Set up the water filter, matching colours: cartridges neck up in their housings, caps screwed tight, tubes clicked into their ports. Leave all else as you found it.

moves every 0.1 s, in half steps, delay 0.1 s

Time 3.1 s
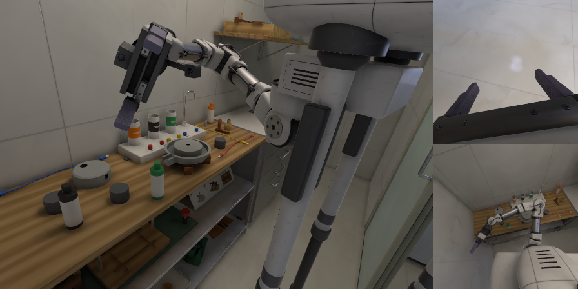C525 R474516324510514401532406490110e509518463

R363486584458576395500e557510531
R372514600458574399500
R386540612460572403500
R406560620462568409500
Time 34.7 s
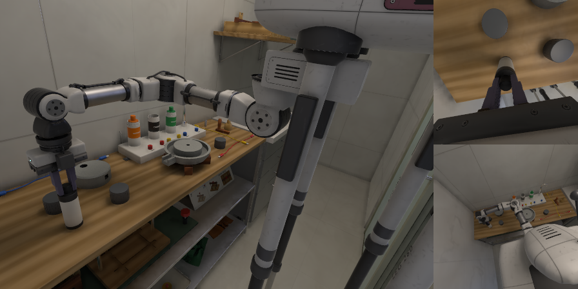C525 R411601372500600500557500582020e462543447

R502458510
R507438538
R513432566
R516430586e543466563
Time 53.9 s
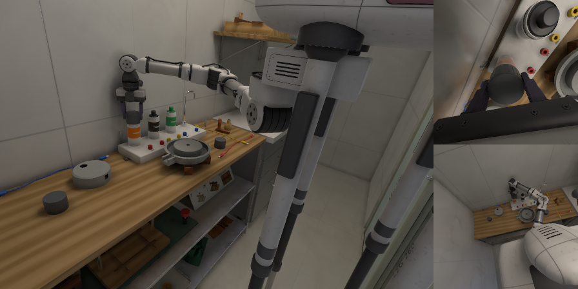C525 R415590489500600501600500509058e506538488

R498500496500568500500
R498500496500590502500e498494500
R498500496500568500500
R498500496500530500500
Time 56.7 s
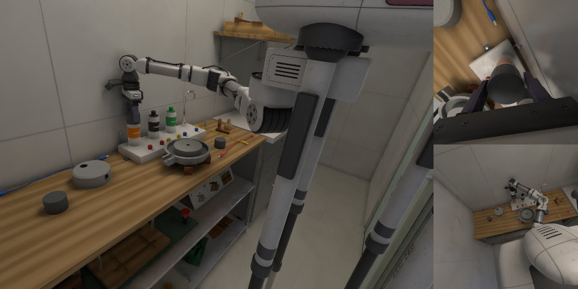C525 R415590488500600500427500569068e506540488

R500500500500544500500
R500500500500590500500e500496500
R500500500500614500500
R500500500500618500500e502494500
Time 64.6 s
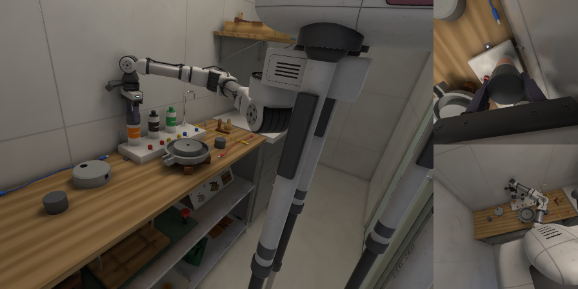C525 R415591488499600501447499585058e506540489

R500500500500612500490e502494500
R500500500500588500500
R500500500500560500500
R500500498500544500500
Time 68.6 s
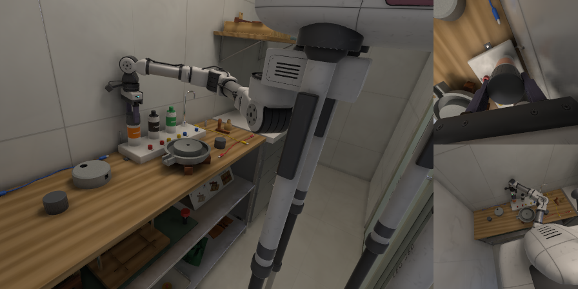C525 R415591488500600500447500584058e506540488

R500500500500618500490
R500500500500618500490e502496500
R500500500500618500500
R500500498500618500500e502496500
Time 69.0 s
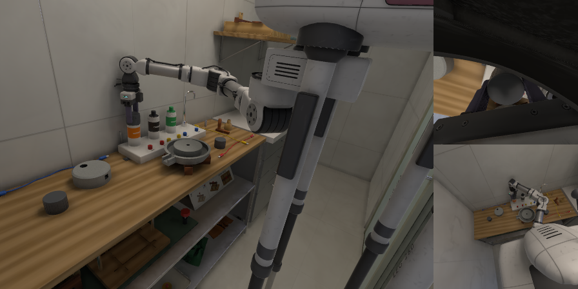C525 R415591488500600500516500599058e506540488

R500500498500618500500
R500500498500618500500e502494500
R500500498500614500500
R500500498500588500500e498490498
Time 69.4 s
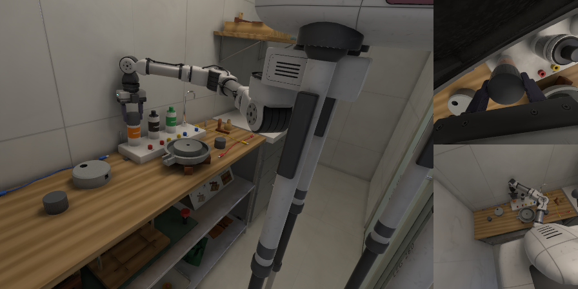C525 R415591489500600501588500548058e506539489

R500500498500560500500
R500500498500544500500
R500500498500540500500
R498500496500538500500
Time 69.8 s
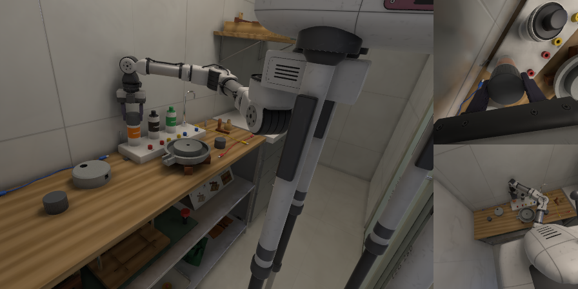C525 R415591489500600501599500513058e506538488

R498500496500542500500
R498500496500568500500e502496500
R498500498500590500500
R498500498500568500500
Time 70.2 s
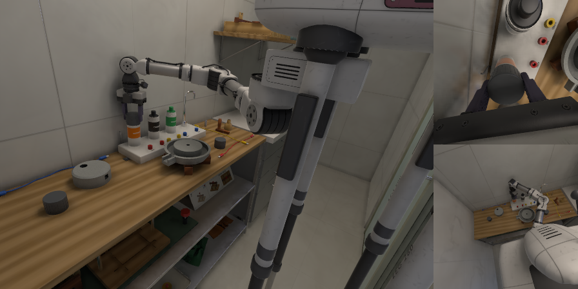C525 R416591489500600501595500468058e506538488

R498500498500530500500
hold
hold
R500500500500500500500
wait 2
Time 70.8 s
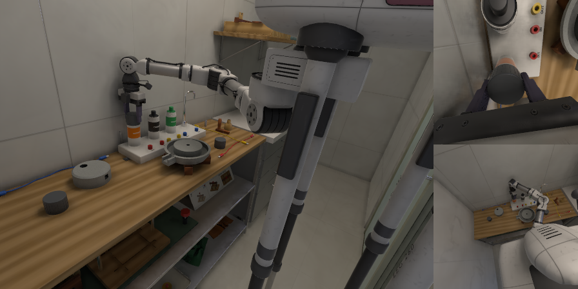C525 R416591489500600501590500456058e506538489

hold
R498500498500500500511
R498500496500494500500
R498500496500456500500
R498500498500412500500e500504500
R498500500500386500500
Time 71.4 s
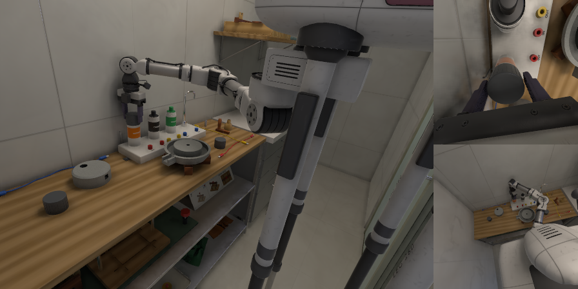C525 R415591488500600501596500473069e506539488

R500500500500380500500e500502500
R500500500500380500500
R500500500500380500500e502498500
R500500500500382500500
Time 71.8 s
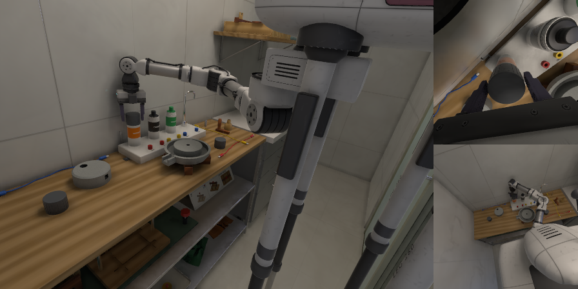C525 R415591488499600500585500553069e506540488

R500500500500382500500
R500500500500380500500e498506500
R500500500500380500500
R500500500500380500500e502498500
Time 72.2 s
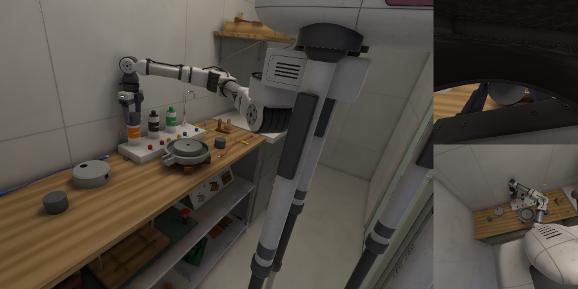C525 R415591488500600500518500598069e506541489

R500500500500380500500
R500500502502380500500e502496500
R500500500500388500460
R500500500500428500460
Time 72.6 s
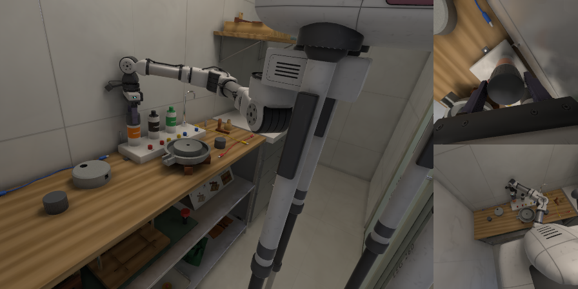C525 R415591488500600500433499574069e506541489

R500500500500480500460
R500500500500544500500
R500500500500590500500e500494500
R500500500500614500460
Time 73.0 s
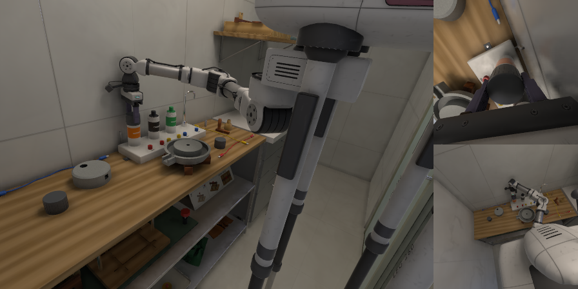C525 R415591488500600500447499585058e506541489

R500500500500618500490e500494500
R500500500500618500490
R500500500500618500490e502496500
R500500498500618500500
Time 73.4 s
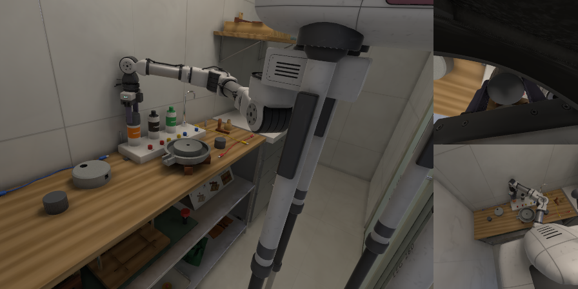C525 R415591488499600500516500599058e506541489

R500500498500618500500e502496500
R500500498500618500500
R500500498500614500500e502494500
R500500498500588500500
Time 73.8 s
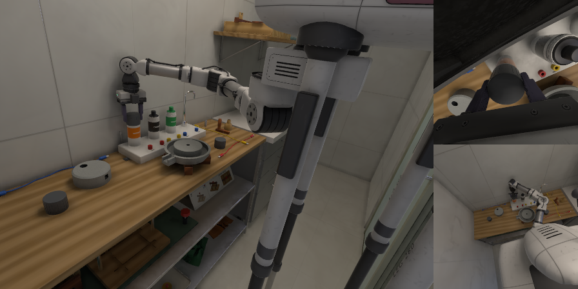C525 R415591489500600501588500548058e506540489

R500500498500560500500
R500500498500544500500
R500500500500486500500
hold
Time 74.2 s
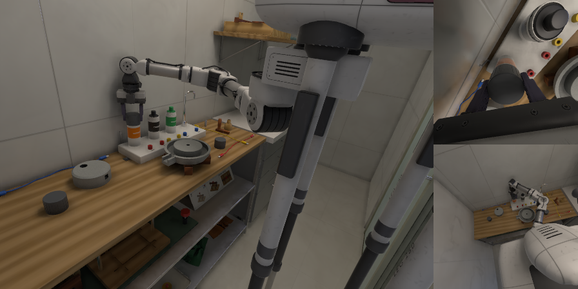C525 R415591489500600501597500524058e506540489

hold
hold
hold
R500500500500524500500e502492500
R500500500500550500500
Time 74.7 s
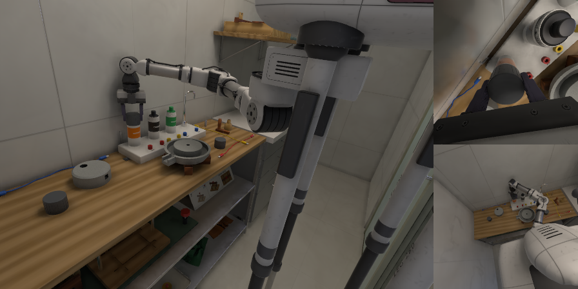C525 R415591489500600501595500532058e506540489

R500500500500560500500
R500500500500552500500
R500500500500540500500
R500500500500538500500e502494500
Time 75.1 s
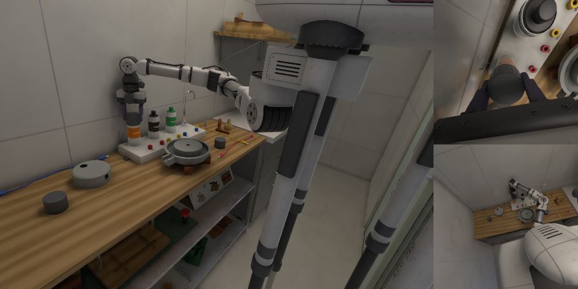C525 R415591488500600501600500500058e506540489

R498500502500530500500
hold
hold
R500500500500510500514
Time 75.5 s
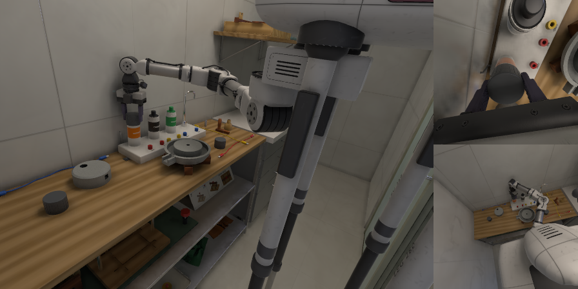C525 R415591488500600501599500489059e506539489

hold
hold
hold
hold
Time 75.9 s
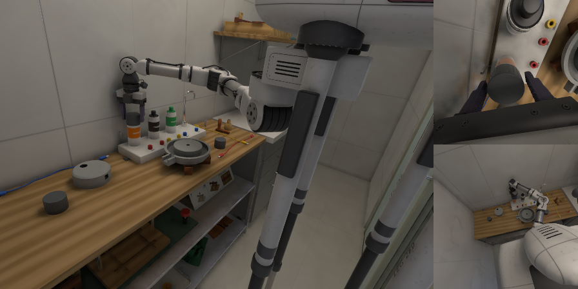C525 R415591488500600501599500486073e506539489

hold
R500496500
R500476500
R498458494500498500511
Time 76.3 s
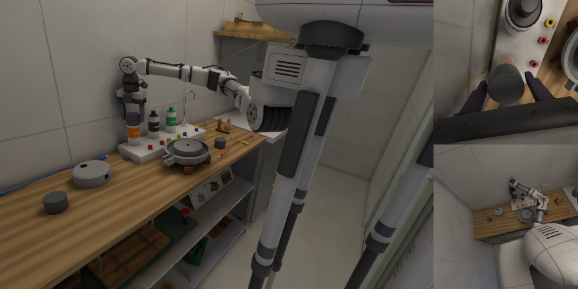C525 R415591488500600501599500485073e506539489

R491458464500486500500
R483472430500472500500e478482488
R476498404500464500500e474496486
R476516396500460500500e468506485
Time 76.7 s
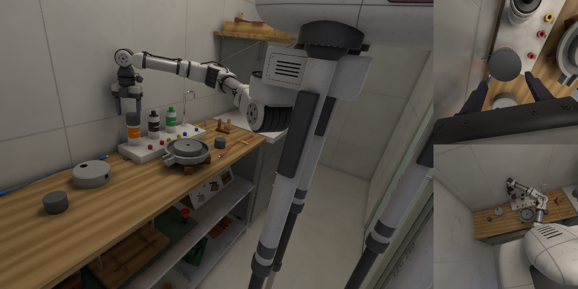C525 R413584479500600501600500497078e504536487

R476528392500458500500e460512481
R476528392500458500500e460514479
R476528392500458500500e456514475
R474528392498460500500e451516471
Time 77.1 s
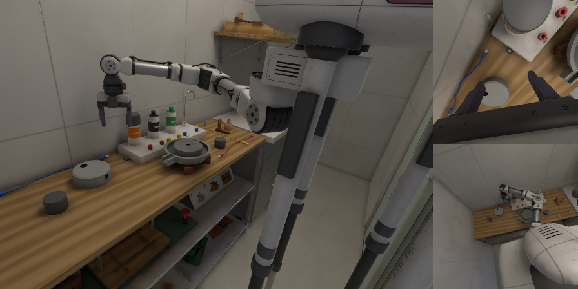C525 R408590455499600501596500530084e494538482

R474530392498460500500e449516467
R476528392500460500500e445514461
R476528394500458500500e447514459
R476526394500458500500e447514455
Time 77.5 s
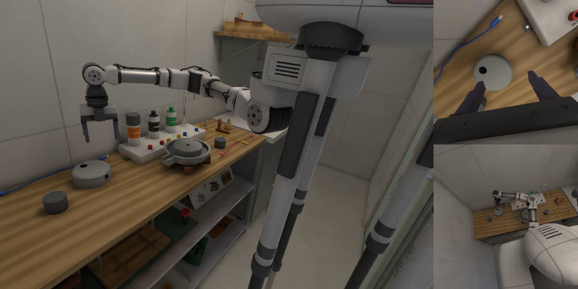C525 R404595436500600501585500552084e487541477

R476528392498460500500e447514451
R476532392500460500500e443520443
R474528394500460500500e445514439
R476528392500458500500e445512435
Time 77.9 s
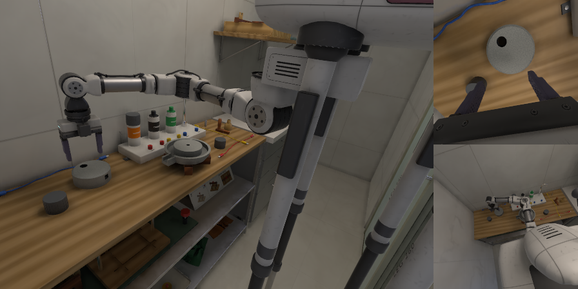C525 R398601412500600501564500577084e473544464

R476528392498458500500e449512431
R476528396498460500500
R480524410500466500500
R485518430500474500500
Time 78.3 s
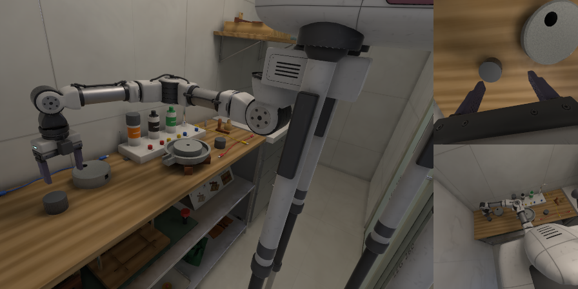C525 R394606393500600500543500590084e465546453

R491510460500484502500
hold
hold
hold
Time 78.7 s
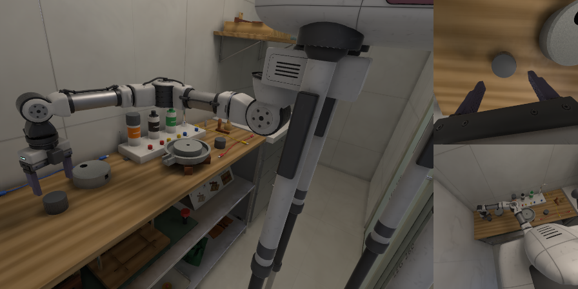C525 R393608386500600500534500594084e461548446

hold
R494516500
R488534502
R484552502e496520488
R484560502e496524486
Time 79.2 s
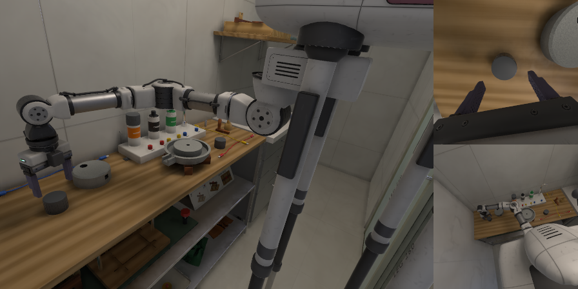C525 R392611386500600500534500594084e461550445

R492562502500500498500e498526488
R498556500
R500542500
R500526500
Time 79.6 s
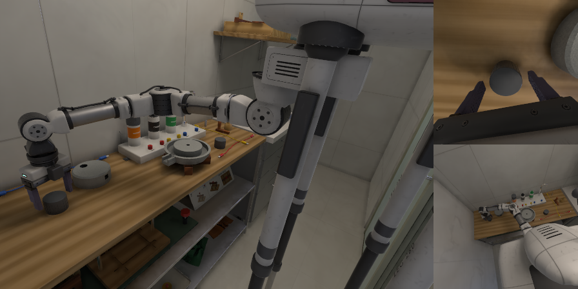C525 R389623386501600500534500594084e460555442

R500510502500500502500
hold
R500500500
R500500498500500500460
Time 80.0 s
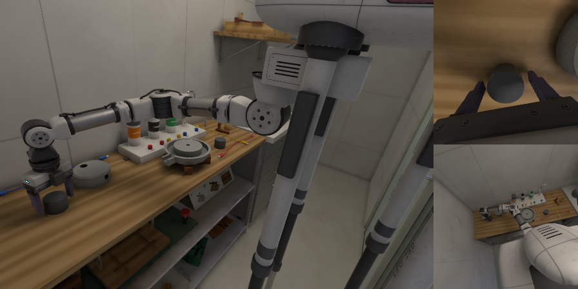C525 R390626387500600500534500594084e460557442

R500500498500500500460
R500500500500500500460
hold
R500502500500500500460
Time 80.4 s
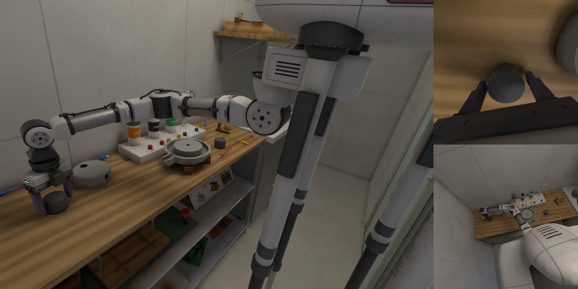C525 R389626386500600500534500594061e460557442

R500502500500500500490
R500502500500500500490
R500502500500500500490
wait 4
R502480504
R504456512
